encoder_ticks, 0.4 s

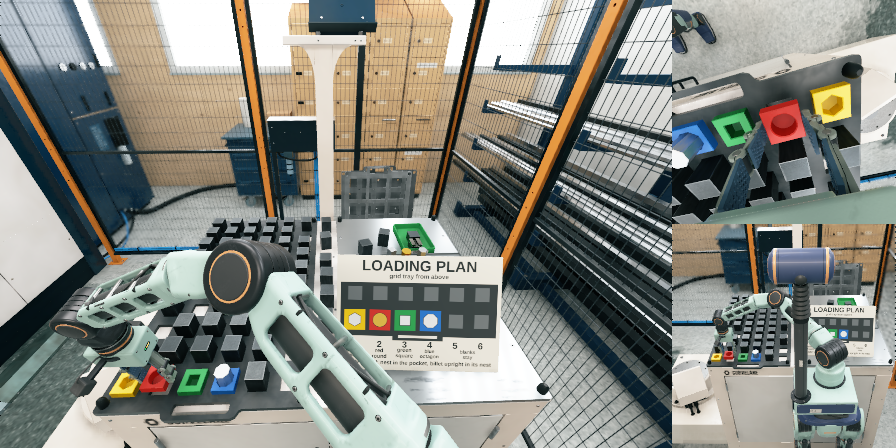R joints -39 65 43 67 -53 63 89, 380 549 47, 15 0 -99, 2 100 0, 54. Torso joints 448. Base. Camera 9 131 706, 84 -4 -54, -5 -100 0
1608,2784,2542,2812,1443,2768,3059,54,448,0,0,2048

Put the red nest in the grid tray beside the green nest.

1610,2785,2540,2816,1441,2760,3061,45,448,0,0,2048
